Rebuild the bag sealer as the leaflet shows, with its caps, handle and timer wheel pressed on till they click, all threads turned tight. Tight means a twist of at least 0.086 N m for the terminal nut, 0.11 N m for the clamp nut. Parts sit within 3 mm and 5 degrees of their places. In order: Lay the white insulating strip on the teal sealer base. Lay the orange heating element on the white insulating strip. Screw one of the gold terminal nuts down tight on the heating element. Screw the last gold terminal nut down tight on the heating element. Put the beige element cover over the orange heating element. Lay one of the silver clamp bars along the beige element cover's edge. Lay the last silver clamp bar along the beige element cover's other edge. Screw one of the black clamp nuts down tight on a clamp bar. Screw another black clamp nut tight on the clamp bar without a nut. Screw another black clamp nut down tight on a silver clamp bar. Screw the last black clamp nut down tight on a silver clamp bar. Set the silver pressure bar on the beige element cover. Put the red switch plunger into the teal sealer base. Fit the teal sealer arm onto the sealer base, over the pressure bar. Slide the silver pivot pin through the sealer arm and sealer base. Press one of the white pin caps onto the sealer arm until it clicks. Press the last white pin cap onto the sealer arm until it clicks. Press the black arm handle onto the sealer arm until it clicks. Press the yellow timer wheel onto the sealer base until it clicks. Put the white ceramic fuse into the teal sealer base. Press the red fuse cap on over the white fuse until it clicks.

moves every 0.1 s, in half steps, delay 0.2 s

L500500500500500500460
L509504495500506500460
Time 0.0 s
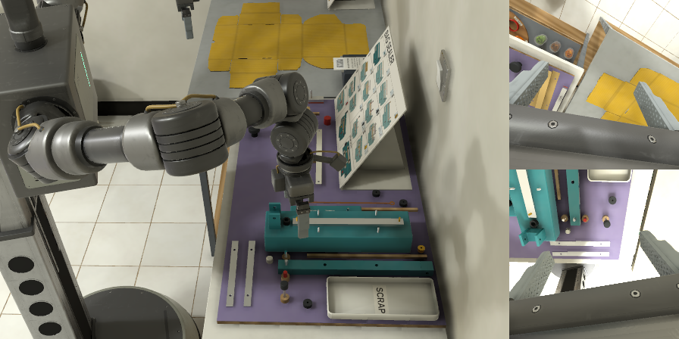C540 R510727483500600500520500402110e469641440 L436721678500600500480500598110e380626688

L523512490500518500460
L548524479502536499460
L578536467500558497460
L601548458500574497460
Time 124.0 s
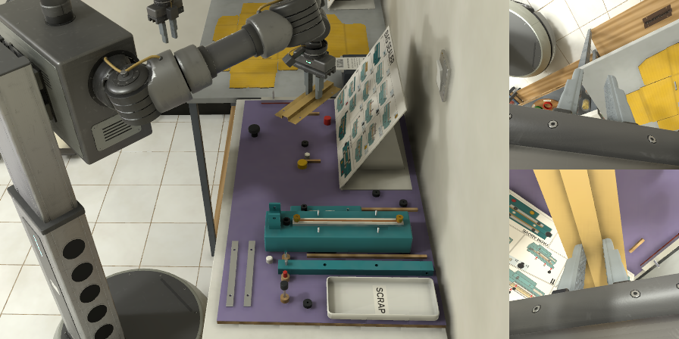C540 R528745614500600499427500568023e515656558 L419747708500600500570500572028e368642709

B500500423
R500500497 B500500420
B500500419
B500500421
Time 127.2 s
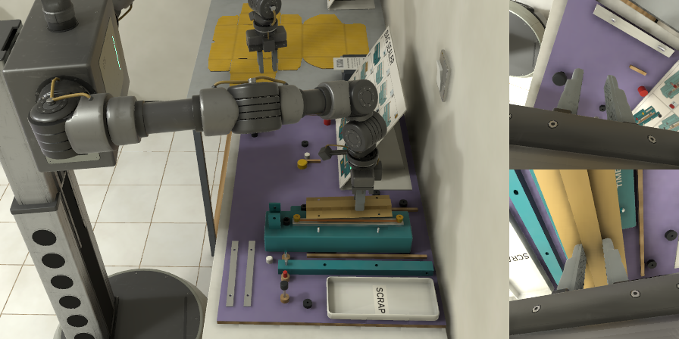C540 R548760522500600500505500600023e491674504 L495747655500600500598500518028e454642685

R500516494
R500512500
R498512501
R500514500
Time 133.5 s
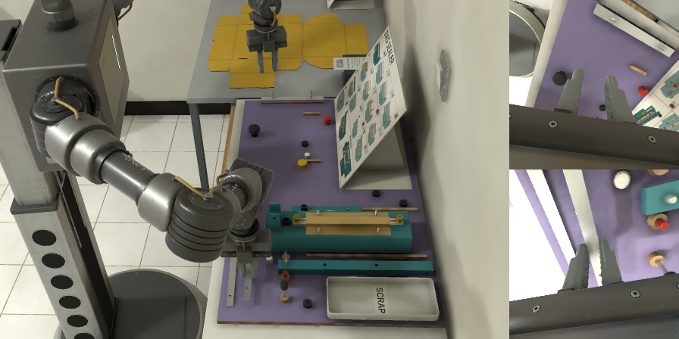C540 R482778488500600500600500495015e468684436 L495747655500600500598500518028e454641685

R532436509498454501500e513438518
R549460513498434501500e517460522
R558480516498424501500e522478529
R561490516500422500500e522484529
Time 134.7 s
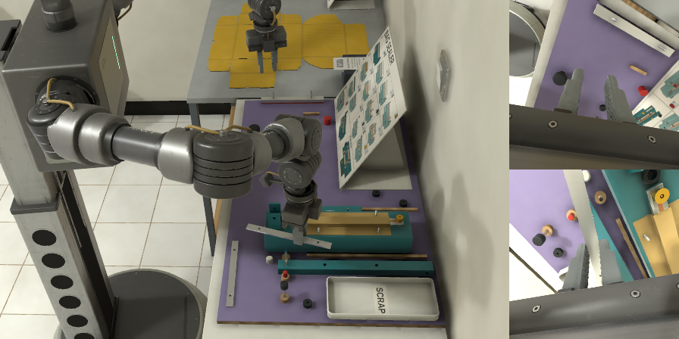C540 R515759497499600500528500596015e479665452 L495746655500600500598500518028e454641685

R617500531502482499500
R607500529
R582500522
R553500515
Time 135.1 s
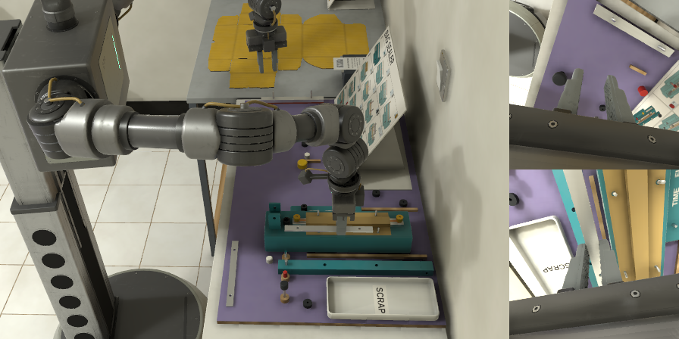C540 R538759503499600501505499600015e487666472 L495746655500600500598500518028e454641685

R524500506
R508498501499500498500
R500500497
hold
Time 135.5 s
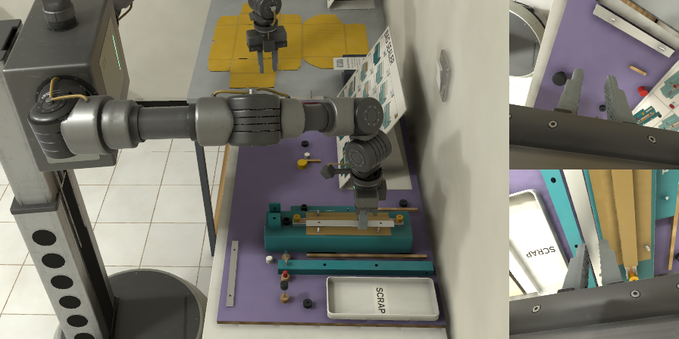C540 R548759506500600500505500600015e491670490 L495747655500600500598500518028e454641685

hold
R499512511
R498522523
R499528530
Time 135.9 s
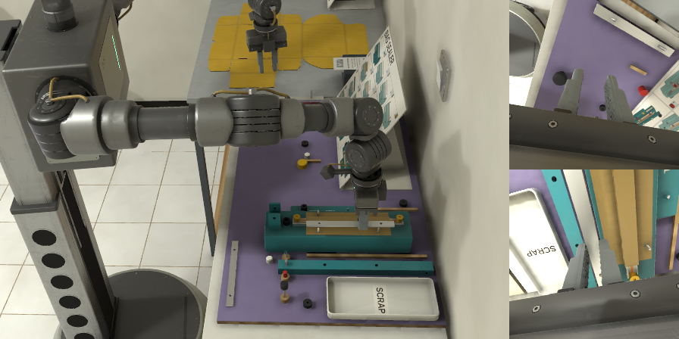C540 R548759506500600500505500600015e491670490 L495746655500600500598500518028e454641685

R501526526
R500522516
R500516506
R500512500
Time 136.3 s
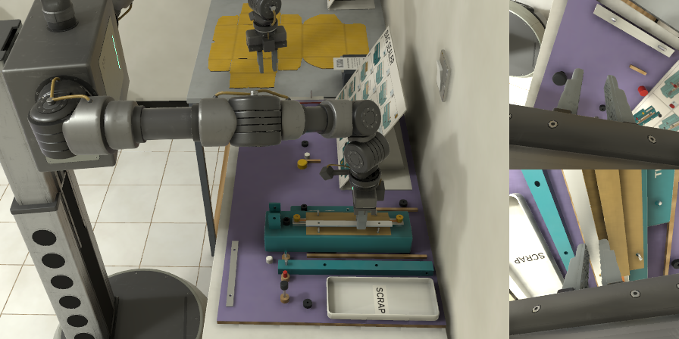C540 R548765511500600500505500600015e491674494 L495746655500600500598500518028e454641685

R499512498
R500512497
R500510497
R499510498
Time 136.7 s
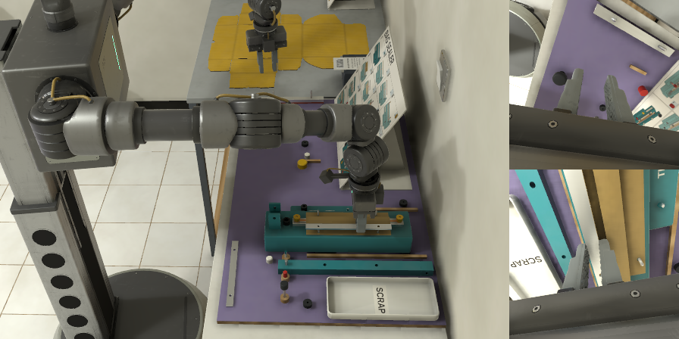C540 R548767511500600500505500600015e491677496 L495746655500600500598500518028e454641685

R499510498
hold
hold
hold
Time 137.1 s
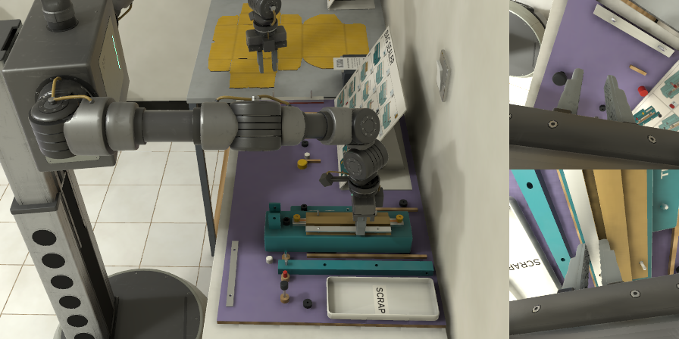C540 R548769511500600500505500600015e491678496 L495746655500600500598500518028e454641685

R500508497
R500514497
R500512497
R500506497498500501510
R499502496498500501504
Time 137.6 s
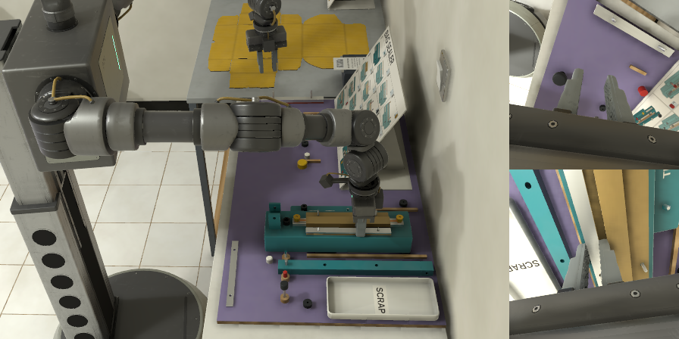C540 R548771511500600500505500600015e491680496 L495746655500600500598500518028e454641685

hold
hold
R500500500
R500492500
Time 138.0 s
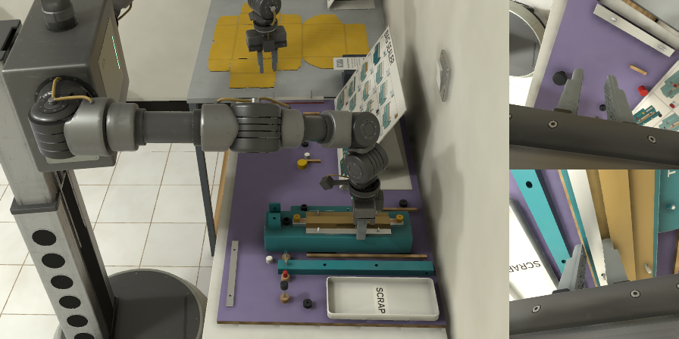C540 R548771511500600500505500600019e491680497 L495746655500600500598500518028e454641685

R497480500
R494458500500498500500
R483448499500492500509
R451458495500472500500
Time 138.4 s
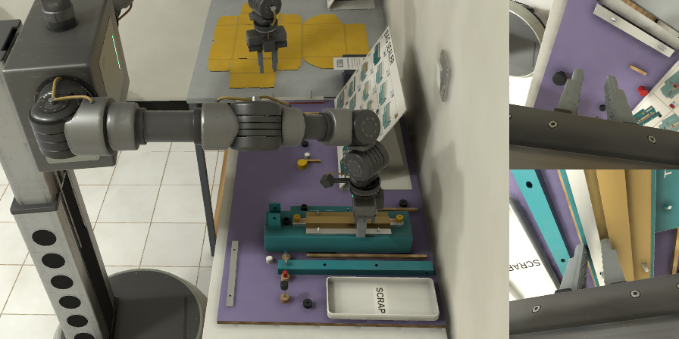C540 R548770511499600500505500600019e491679497 L495747655500600500598500518028e454641685

R414480490500452500500e484462387
R390492486502438499500e475468376
R379498486503432500500
R375498487501430502500
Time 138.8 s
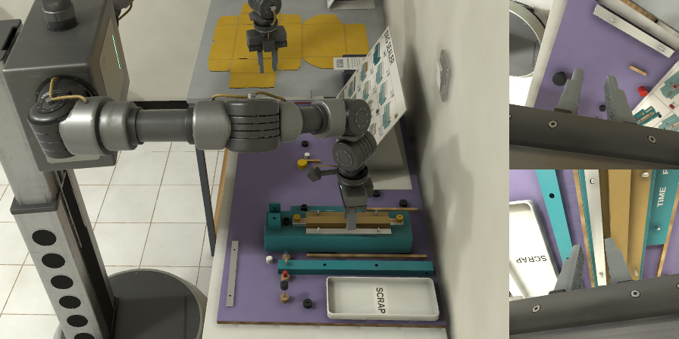C540 R539762510500600499487501599028e489669482 L495747655500600500598500518028e454641685

R372500489500428503500
R372502489500428503500
R372506486500426503500
R375520484500426503500
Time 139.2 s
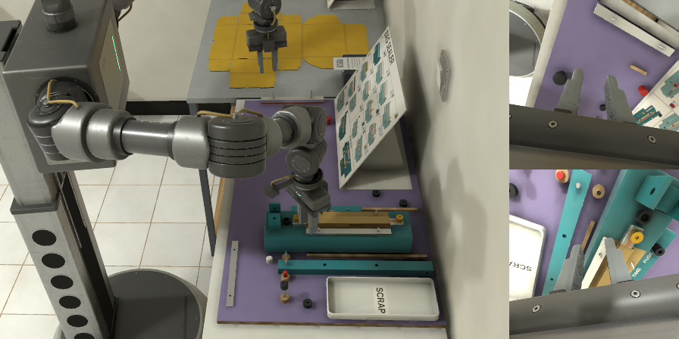C540 R514761507501600500442501581028e483664462 L495746655500600500598500518028e454642685

R379536486500426503500e488518471
R390550489501430502500e494528481
R403556492501436502500
R430546492500452503500
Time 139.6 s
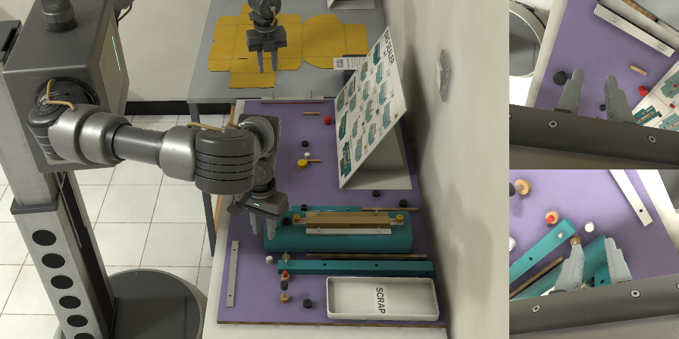C540 R489765504501600500409501541028e479665453 L495746655500600500598500518028e454642685

R452534494500468503500
R476516497500484500500
hold
hold
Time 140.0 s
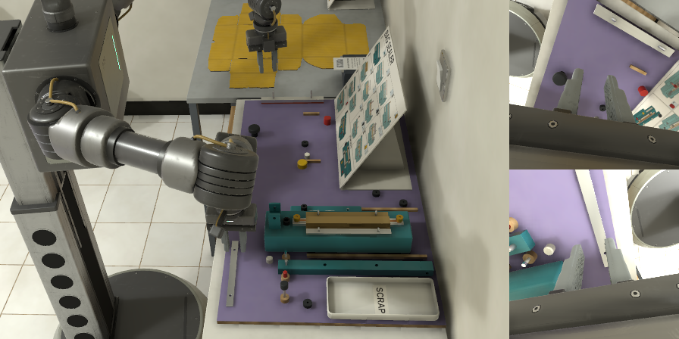C540 R473774503500600500400500506028e479672452 L495746655500600500598500518028e454641685

hold
R500518500
R499534498
R499544498
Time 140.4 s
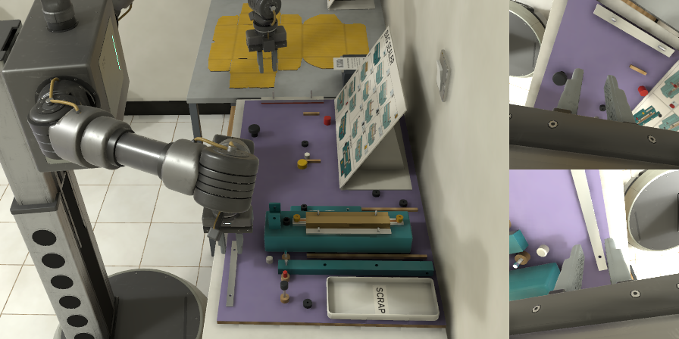C540 R472775503500600500400500504028e479673452 L495746655500600500598500518028e454641685

R499544498
R499536498500498500500
R498524501
R501512502500500500500e499514498
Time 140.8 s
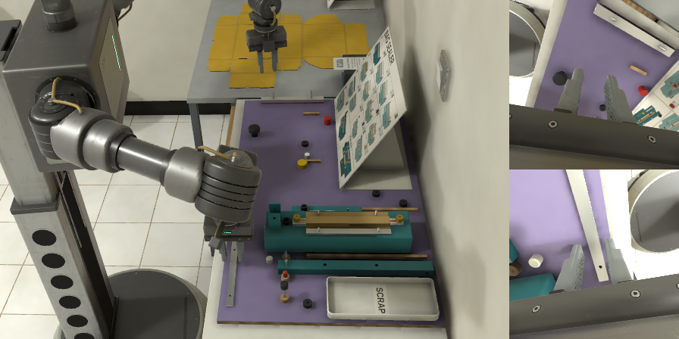C540 R472783503500600500400500504028e479680452 L495746655500600500598500518028e454641685

Re498510494
hold
hold
hold
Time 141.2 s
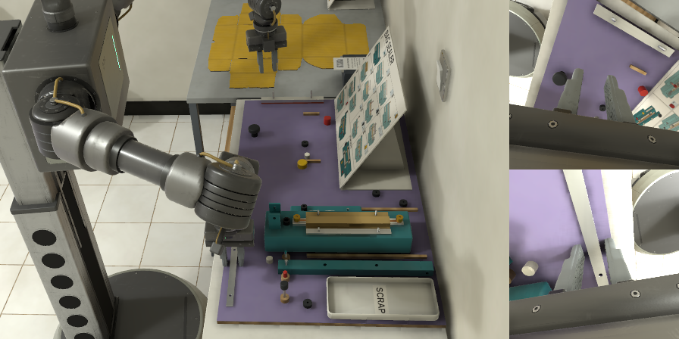C540 R472787503500600500400500503028e479683452 L495746655500600500598500518028e454641685

R499500498500500500472
hold
hold
hold
hold
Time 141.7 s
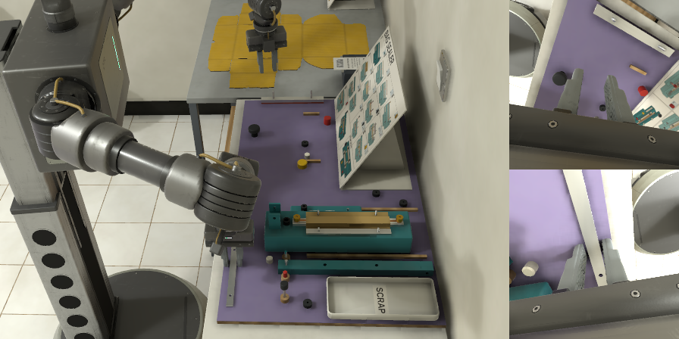C540 R472787503500600500400500503016e479683452 L495746655500600500598500518028e454641685

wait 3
R500484500
R501464502
R501438502
R500420500
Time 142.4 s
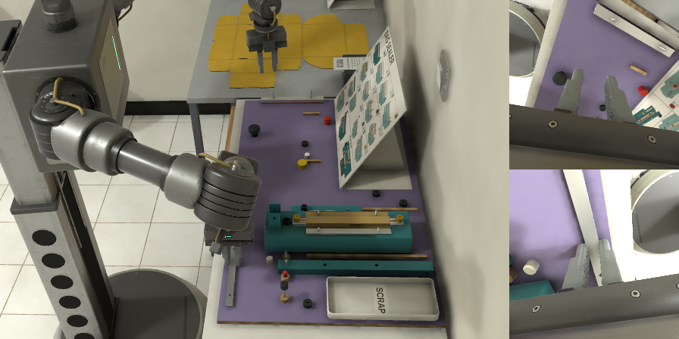C540 R472785503500600500400500503015e479683452 L495746655500600500598500518028e454642685

R504410502500504500500
R514410504498510501500e495422497
R543418510498528501500e497424508
R573428517498546501500
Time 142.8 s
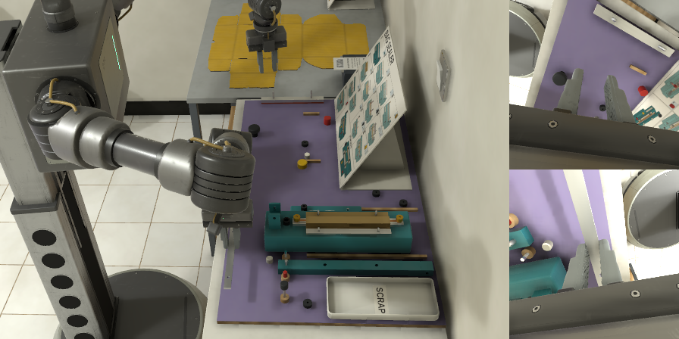C540 R472768503500600500400500505015e478671450 L495746655500600500598500518028e454642685

R600442524500562500500
R616460527500570500500
R621484527500572500500
R626500529499574498500
